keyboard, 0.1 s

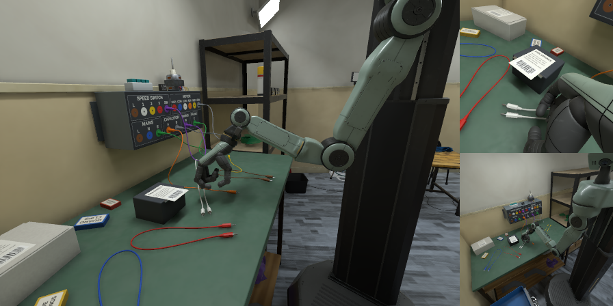R -61 316 649, 12 93 -34, -99 14 3, 10, tips 22 35 129, 24 77 131, 8 52 89, -13 48 80. Base. Camera 1173, -1 28 96, 100 3 0

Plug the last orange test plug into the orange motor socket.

> f2 w1 k1 q6
